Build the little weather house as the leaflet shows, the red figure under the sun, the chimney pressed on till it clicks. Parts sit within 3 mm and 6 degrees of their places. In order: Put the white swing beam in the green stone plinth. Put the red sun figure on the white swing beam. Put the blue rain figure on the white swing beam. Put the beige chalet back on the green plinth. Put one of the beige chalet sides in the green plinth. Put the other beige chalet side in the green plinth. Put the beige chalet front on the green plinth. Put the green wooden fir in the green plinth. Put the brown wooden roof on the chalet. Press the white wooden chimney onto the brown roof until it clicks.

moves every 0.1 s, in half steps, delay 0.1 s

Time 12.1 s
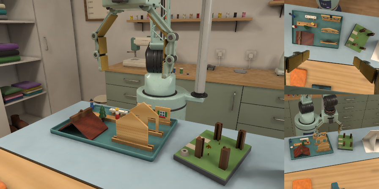C519 R494530379500600500590500456176e516385478

hold
B500498502
B500493509
B500487518
B500479527
B500472535
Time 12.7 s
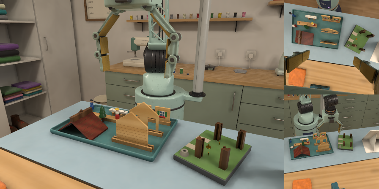C519 R495530379500600500591500459176e515385479

B499465543
B497459551
B495453558
B492448564
B489443569
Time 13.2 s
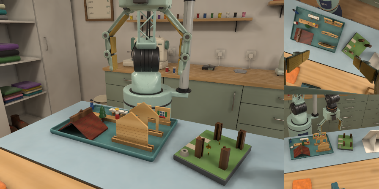C519 R503530386499600501597501476176e505385486

B485439573
B481436577
B477434580
B471434582
B466435582
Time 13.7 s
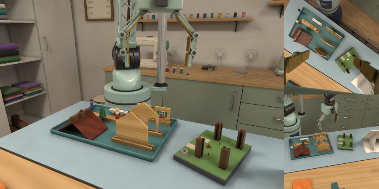C519 R514530409498600500600502508176e483385505

B464438582
B461442580
B459446578
B458451575
B459457571
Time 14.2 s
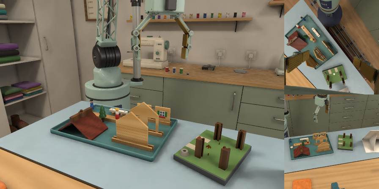C519 R519530441498600500594502534176e466385523

B461464565
B463470559
B466475553
B471479545
B476484537
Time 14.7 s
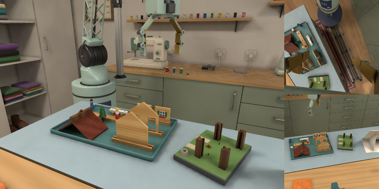C519 R521530473499600499584501554176e449385542

B481489529
B487493520
B493496511
hold
hold
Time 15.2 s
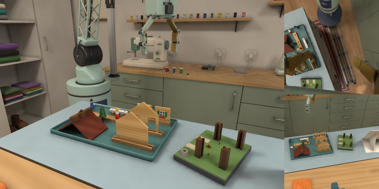C519 R521530486500600499579501561176e442385550

hold
hold
hold
hold
R487510492500496500460
R472522480500492500460
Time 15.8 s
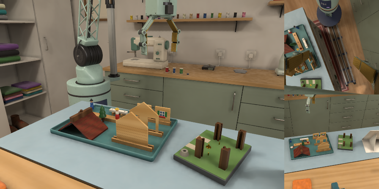C519 R521530486500600500579500561176e442385549

R454538465500488500460
R439548457500482500460
R430554452498480500460
R426556449498480500460
R428556450498480502460
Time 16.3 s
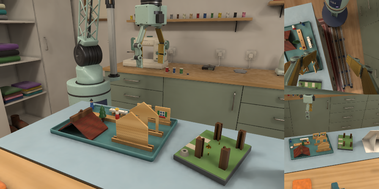C519 R508540477501600501571499571123e442386544

R427558447495480503460
R426558449495480503460
R426556449496480501460
R428556450495480503461
R430554450495480503500
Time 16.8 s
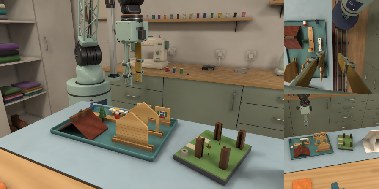C519 R486558462502600502554497584043e441389529

R439548457495482503500
R450538465495486503500
R467524477495490503500
R480516485495494503500
R491506495
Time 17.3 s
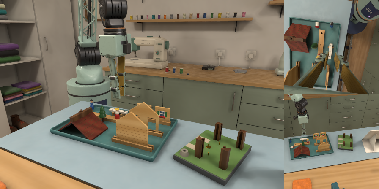C519 R474568453502600501543498590026e439392519

hold
hold
hold
R502512500
R502528500
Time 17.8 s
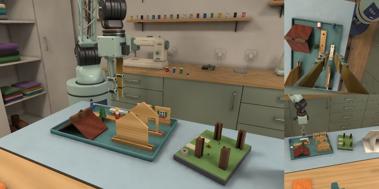C519 R473568452500600500542500591026e439392519

R502546498
R502554498
R504550499
R502540500
R500526502
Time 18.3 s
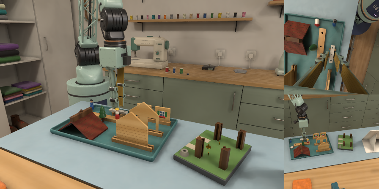C519 R473581452500600500542500591026e445397509

R500518500
R500508500
hold
hold
R500500500500500500484
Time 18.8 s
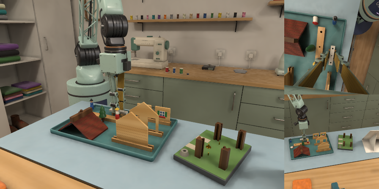C519 R473584452500600500542500591026e446398507

hold
hold
hold
hold
hold
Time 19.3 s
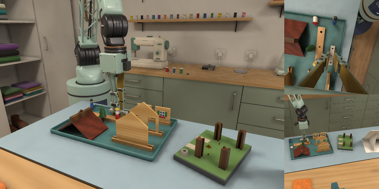C519 R473584452500600500542500591017e446398507

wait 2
R502482498
R505462497500498500500
R511436491500494500500
R523426479502490500500
R539422465502482500500
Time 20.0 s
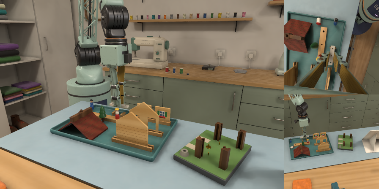C519 R476572450500600499538501592017e443394515

R553430453502476500500
R565444442502472500500
R571456437500468500500
R576464434500466500500
R576466434498466498500
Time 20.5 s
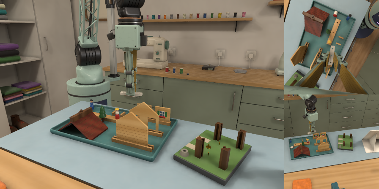C519 R493556435499600501512499599017e448397513

R576468432498466498500
R576470432498466498500
R578480430498466498500
R580496430498464498500
R581512428498464498500
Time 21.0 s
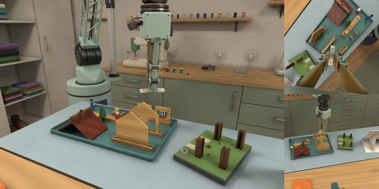C519 R511550418498600501484498599017e457403504

R579518428496464497500
R579524428497464495500
R578526432497464495500
R578528430497466495500
R578526430496466497500
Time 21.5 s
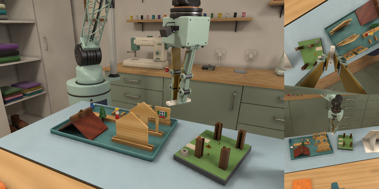C519 R532554400498600502452498588017e471418488

R576526430496466497500
R574528436496466497500
R558536449496474497500
R541544465497482495500
R521540481
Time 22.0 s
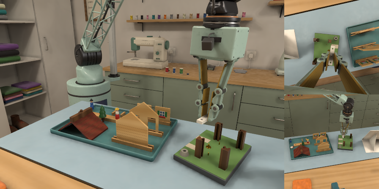C519 R550561384498600502430497571017e485437474

R505528491496496497500
R498514500
hold
hold
hold
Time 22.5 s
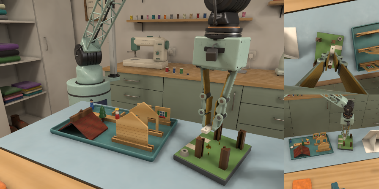C519 R551566383499600500428500569017e487440472

R502516498500500498500
R502534500
R502550500
R500554500498502498500
R500546500
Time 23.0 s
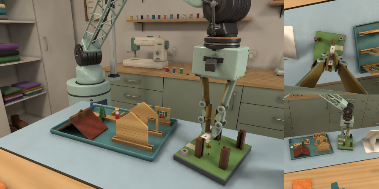C519 R552574383500600500428500569017e488442471

R500532502
R500520500
R500520500
R500516500
R500514500
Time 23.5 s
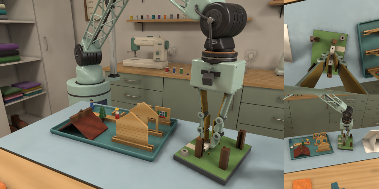C519 R552582383500600500428501570017e489445469

hold
hold
hold
R500500500500500500512
hold
hold
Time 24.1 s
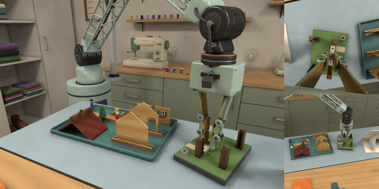C519 R552583383501600499428501570017e489445469

hold
hold
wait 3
R500482500
R498462502500500500508
R482438512
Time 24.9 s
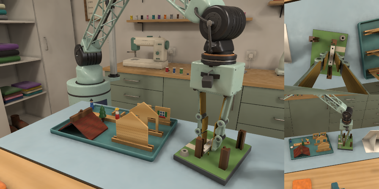C519 R552582383501600499428501570029e489445469

R467428522
R447428535
R433438545
R426442550
R424442552504502503500
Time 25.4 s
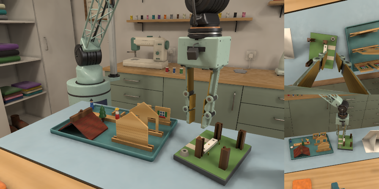C519 R541565390502600498428503570037e479429479

R424442552
R424446552
R420462555
R413480557
R411492556503502505500
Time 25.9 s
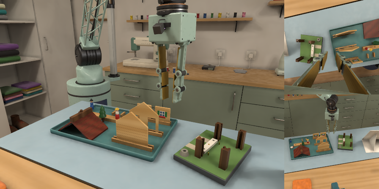C519 R521551404502600498429503570037e463411494

R411496560
R411500560
R411502560
R411502560506502503500
R411504558
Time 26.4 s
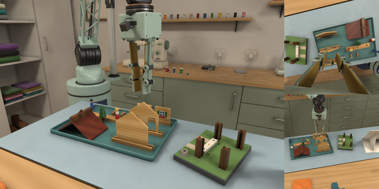C519 R497550420502600498430503571037e449399508

R420524553
R431546547
R445560535
R460554527501502504500
R477540517
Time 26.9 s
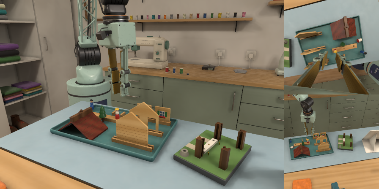C519 R477558433502600499430502572037e440394513

R489526509
R494512503
R498504500
hold
hold
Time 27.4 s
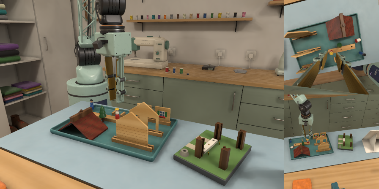C519 R474565436501600499431501572037e440395511

hold
R502514500
R502530500
R502548502
R502556502
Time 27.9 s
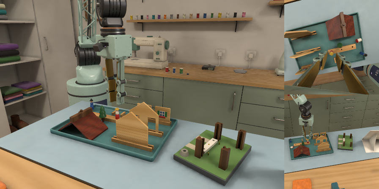C519 R474568436500600500431500572037e441396509

R502558500
R500548500
R500532502
R500520500
R500508500
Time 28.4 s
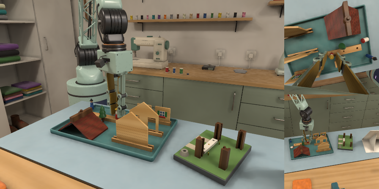C519 R474581436500600500431500572037e445402500

hold
hold
R500500500500500500472
hold
hold
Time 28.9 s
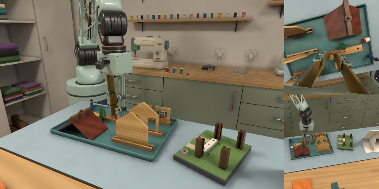C519 R474582436500600500431500572037e446402500

hold
hold
hold
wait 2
R500482500
R504460499
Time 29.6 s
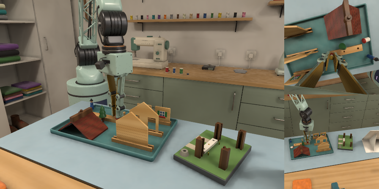C519 R474582436500600500431500572016e446402500

R515436492
R531424482
R551420471
R565426465502498500500
R573432458
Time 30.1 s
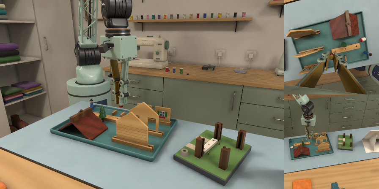C519 R480565432500600499431501572016e444397508

R577436456
R581446453
R586458451500498498500
R590482448
R594502446
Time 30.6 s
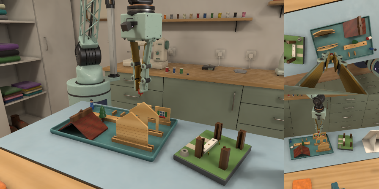C519 R501549421499600500430499571016e452400506

R596514447498498498500
R594516446
R594516446
R597518445
R597518445497498495500
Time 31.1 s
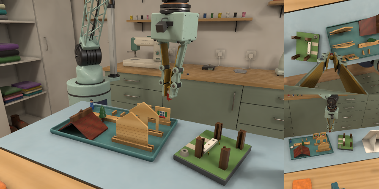C519 R525551406498600501429498571016e468413493

R597518445
R594518448497498495500
R590520450
R573530458
R553538471
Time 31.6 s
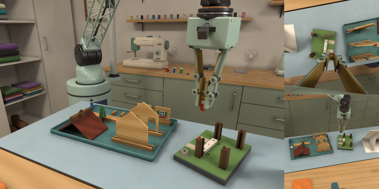C519 R550555392499600501428498570016e484431480

R528536486
R509528495
R500514498
hold
hold
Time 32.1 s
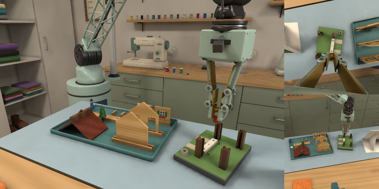C519 R557562388500600500428500570016e489438476

R500516500
R500532500
R500548498
R500552500
R500546500
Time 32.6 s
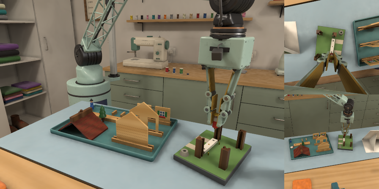C519 R557570388500600500428500570016e490441474

R500532500
R500522500
R500520500
R500514500
R500510500
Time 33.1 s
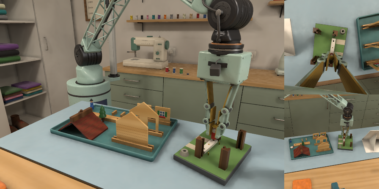C519 R557577388500600500428500570016e491443473

hold
hold
hold
hold
hold
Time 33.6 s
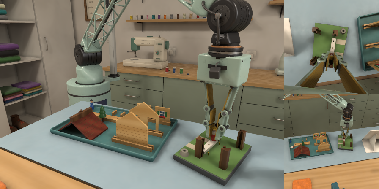C519 R557578388500600500428500570016e491443473

R500500500500500500513
hold
hold
hold
hold
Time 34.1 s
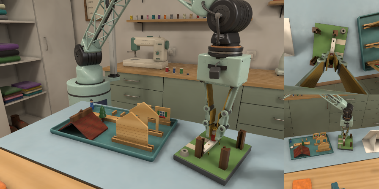C519 R557578388500600500428500570016e491443473

hold
hold
hold
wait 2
R500482500
R500462500
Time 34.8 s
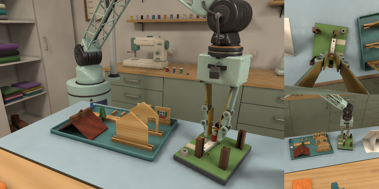C519 R557578388500600500428500570029e491443473

R498436502
R493426505500500500508
R467426522
R438436540
R418454553
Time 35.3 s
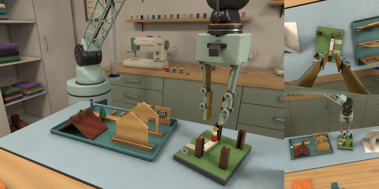C519 R552561391501600499428501570037e484430481

R411466558
R407472560
R407472560504502503500
R407474560
R407478562
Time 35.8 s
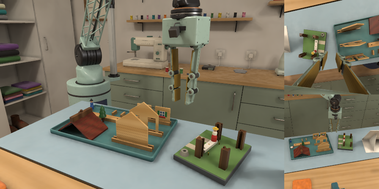C519 R529552407502600498429503570037e466411496

R405488561
R405496561
R403500561503502505500
R403500561
R405502561
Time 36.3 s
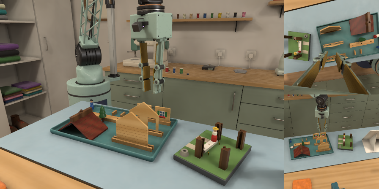C519 R506550422502600498429503571037e453400508

R405506561
R405514561
R407524560503502505500
R407528560
R407528560
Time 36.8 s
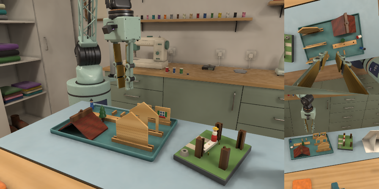C519 R480553439502600499430503571037e439392520

R407528560
R407530560
R409532558503502505500
R413536557
R425538548
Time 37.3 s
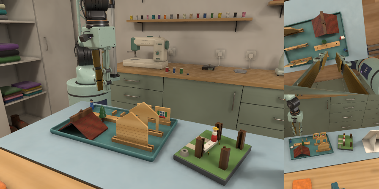C519 R456561455502600499430502572037e428387529

R438532540
R456524528
R473516517
R489508507
hold
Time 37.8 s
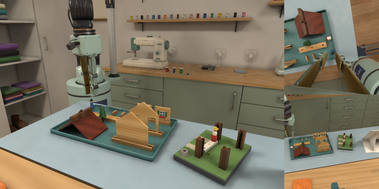C519 R441569465502600500431501572037e424387530

hold
R500502498500500502500
hold
hold
R500520500
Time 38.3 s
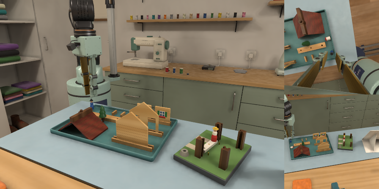C519 R441569465500600500431500572037e424387529

R500540502
R500558500
R500560502
R500548500
R500528502
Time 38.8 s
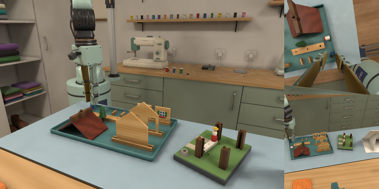C519 R441581465500600501431499572037e428392515

R498512502
hold
hold
hold
R502500500500500500472
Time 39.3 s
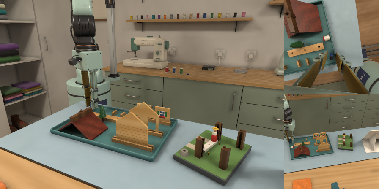C519 R441584465500600500431500572037e428392514

hold
R500500500
hold
hold
hold
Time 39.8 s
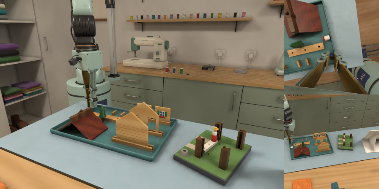C519 R441584465500600500431500572016e428392514

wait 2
R500480498
R503460496
R518440486
R536436471
R557442453
